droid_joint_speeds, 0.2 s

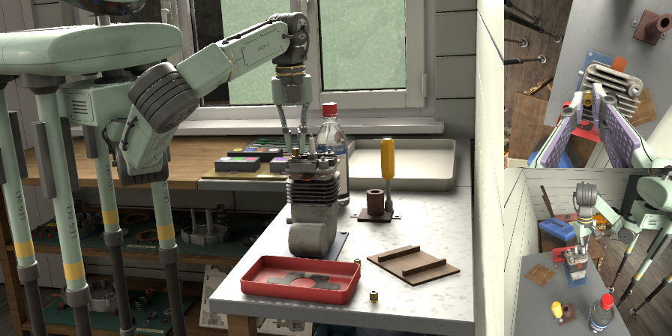R joints 33 116 -61 117 127 -100 143, 507 205 233, 0 0 -100, 75 66 0, 12. Torso joints 614. Base. Camera 1313 -813 536, -65 71 -26, 75 66 -8

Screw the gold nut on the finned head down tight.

[0.03, 0.06, -0.03, -0.03, 0.04, 0.04, 1.44, 0.94, -0.006, 0.000, 0.000, 0.00]
